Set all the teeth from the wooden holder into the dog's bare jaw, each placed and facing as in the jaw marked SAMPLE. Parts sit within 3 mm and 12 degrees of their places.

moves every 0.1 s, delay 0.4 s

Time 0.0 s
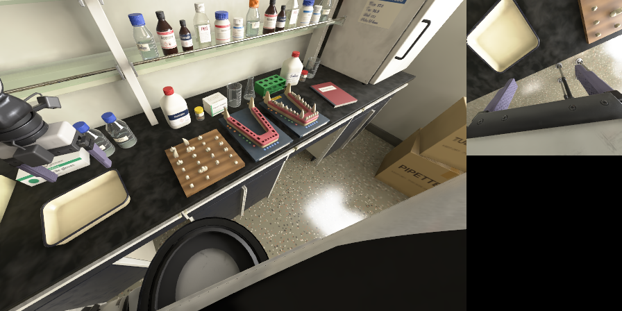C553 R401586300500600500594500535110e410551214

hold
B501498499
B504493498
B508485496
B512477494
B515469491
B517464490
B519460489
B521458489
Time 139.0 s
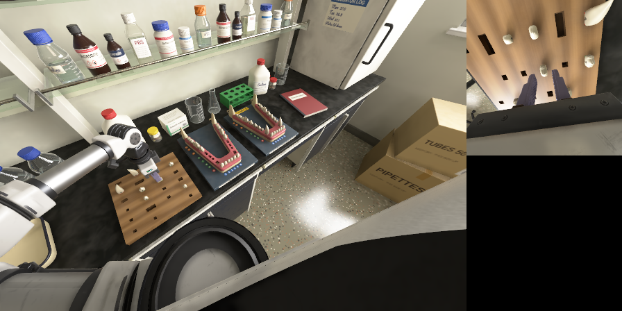C553 R418641328501600500439500579030e401562242

R500508500
R500504500
hold
hold
R500500500500500500480
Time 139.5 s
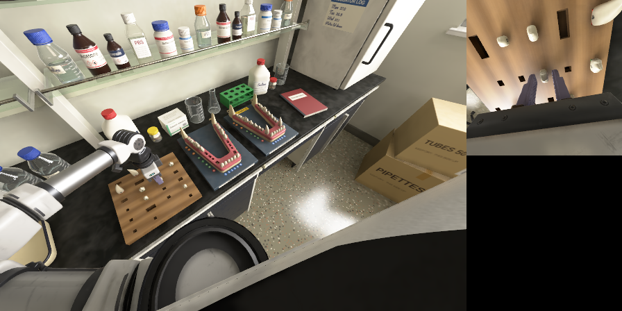C553 R418648327501600500439500579030e400565242

hold
hold
hold
hold
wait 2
R500500500500500500496
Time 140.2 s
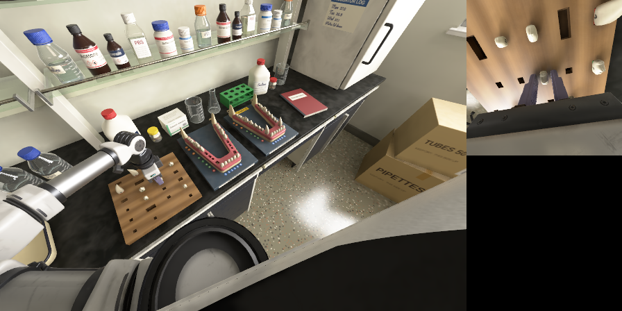C553 R417648327501600500439500579013e400566242

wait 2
R500492500
R500482500
R503470502500503500500
R507463504500506500500
R517462511500514500500
R527468517499523500500
R535480523499530500500
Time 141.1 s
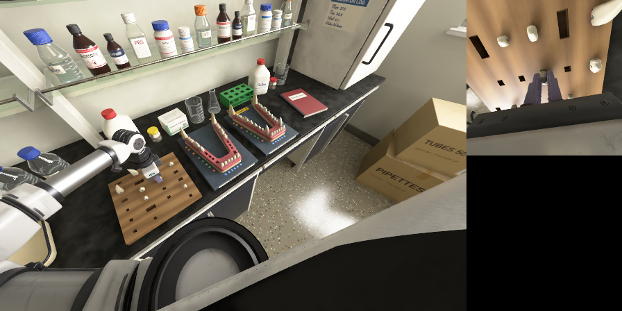C553 R418643327501600500439500579012e401562242

R538491525500532500500
R539498525500533500500
R539500525500533500500
R539500526500533500500
R540500526501533500500
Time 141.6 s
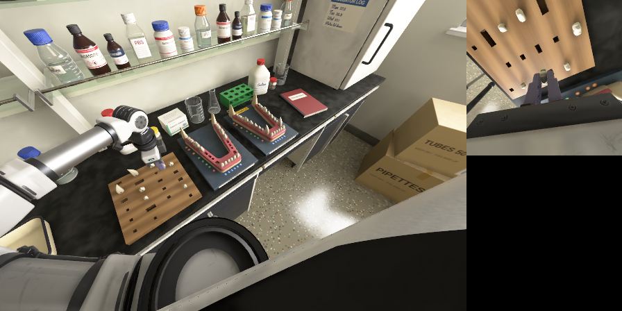C553 R429629335500600499470501595012e402557252

R540500526501533500500
R538500525500533500500
R535500523500531500500
R531500520500527500500
R522500514500519500500
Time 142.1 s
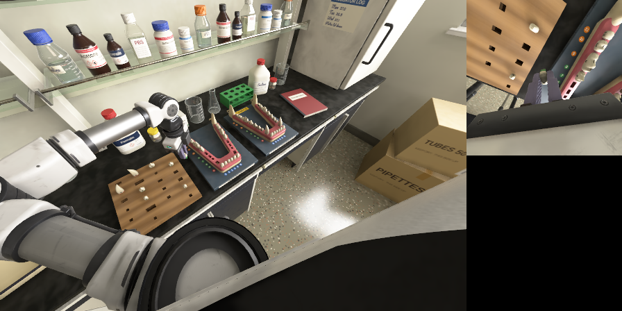C553 R449628348500600500527500596012e405559273

R513500508500510500500
R505500503501504500500
hold
hold
hold
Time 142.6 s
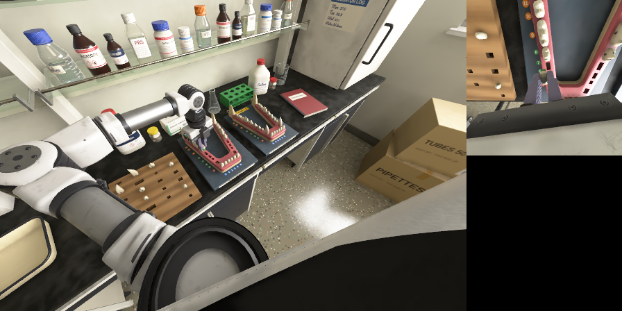C553 R463628358500600499566501575012e410561287

hold
R499512500499500499500
R499523500
R499524500
R500515501
R500509500
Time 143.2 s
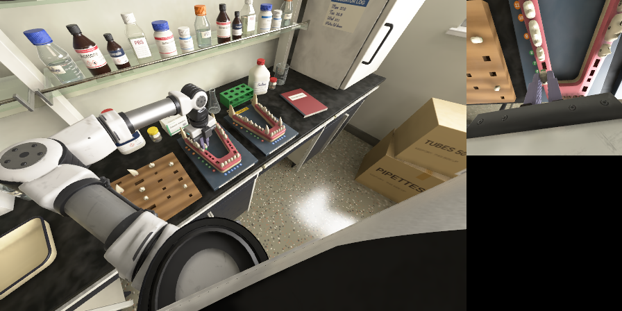C553 R464628358500600500567500574012e410562287

R500508500
R500508500
R500507500
R500505500
R500504500
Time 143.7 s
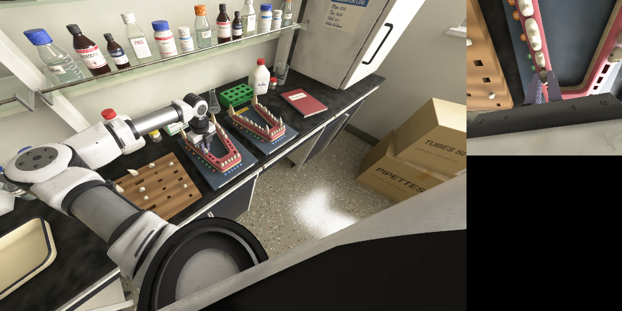C553 R464638358500600499567500574012e410566288

hold
hold
hold
R500500500500500500518
hold
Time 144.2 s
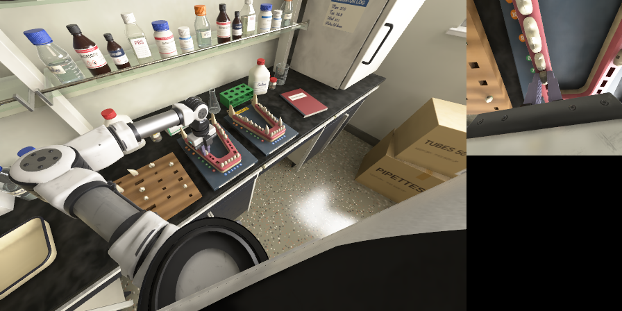C553 R464640358500600499567500574012e410567288

hold
hold
hold
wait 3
R500492500
R500484500
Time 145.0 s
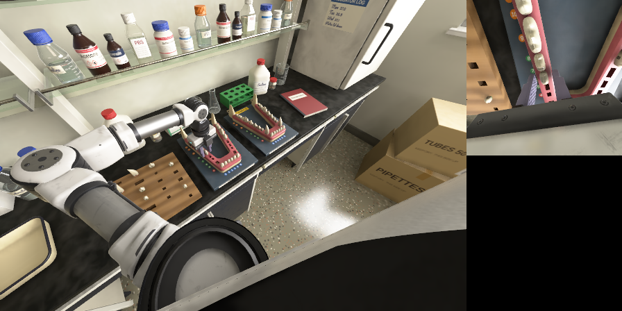C553 R464640358500600499567500574030e410567288

R499476499
R497476499500498500500
R489482498500492500500
R479492496500485500500
R465498493500477500500
R456500491500471500500
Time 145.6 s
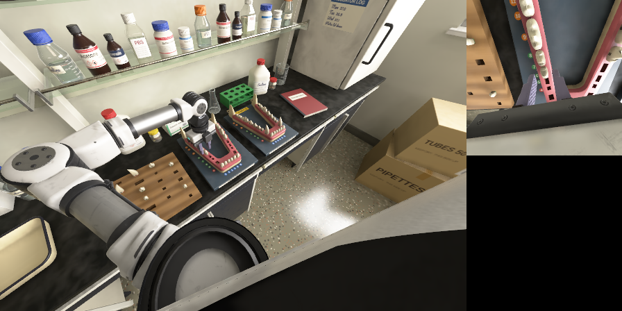C553 R463632358500600499567500575030e410563287

R450500490500468500500
R449500490500467500500
R449500490500467500500
R450500490499467500500
R450500490499467500500
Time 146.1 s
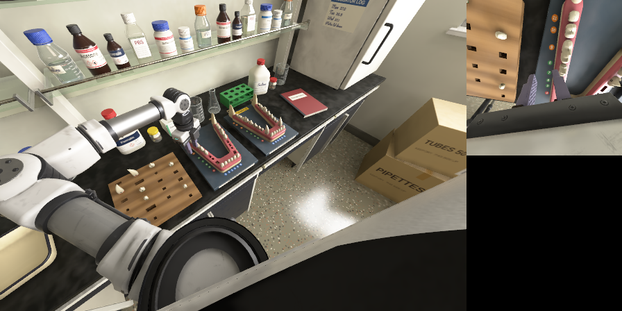C553 R444630354501600500527500596030e406561275

R449501490500467501500
R450506490500467501500
R452513490500468501500
R461520492500474500500
R471523494500481500500
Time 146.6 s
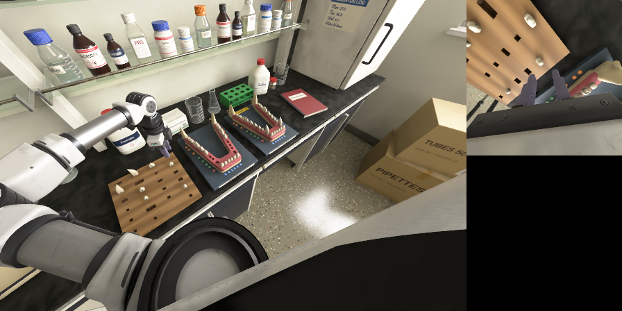C553 R421630349501600499475501597030e402560262

R484521497500490500500
R493515499500496501500e498512498
R499508500e499508500
R501503500500500500500e500502501
Re500500499
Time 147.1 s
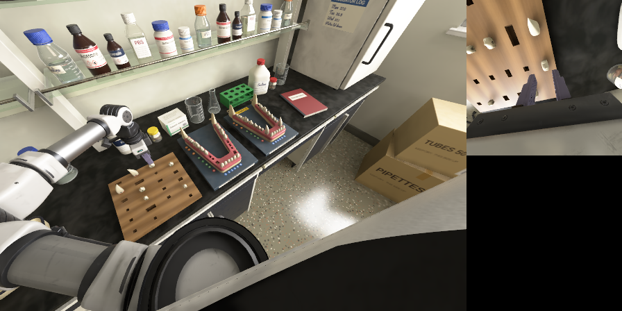C553 R404639345501600499439501579030e401564258

hold
R500500500
hold
R500503500
R500507500
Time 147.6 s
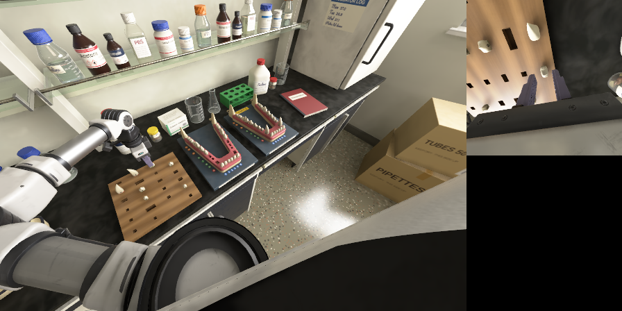C553 R403641345501600500439501579030e401566257

R500510500
R500512500
R500512500
R500510500
R500506501
hold
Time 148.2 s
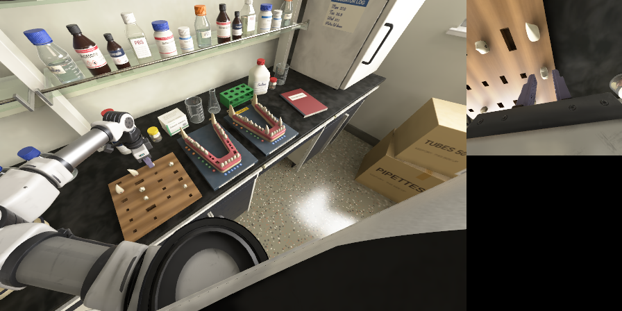C553 R403644345500600499439501579030e401568258

hold
R500500500501500500479
hold
hold
hold
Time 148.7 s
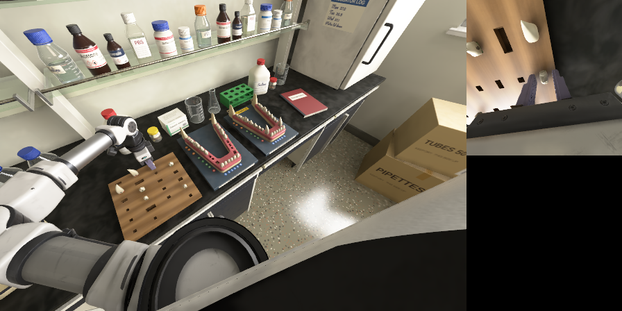C553 R403648346501600499439501579030e400569258

hold
hold
R500500499500500500496
hold
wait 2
R500492501
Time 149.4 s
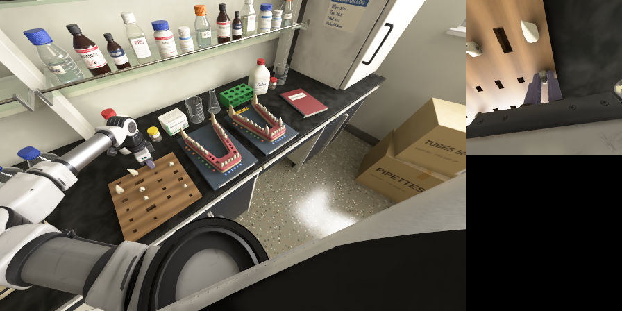C553 R403648346501600500439500579013e400569258

R500482500
R500469500
R501463500
R505461502500502500500
R511466504499506500500
R524478509499515500500
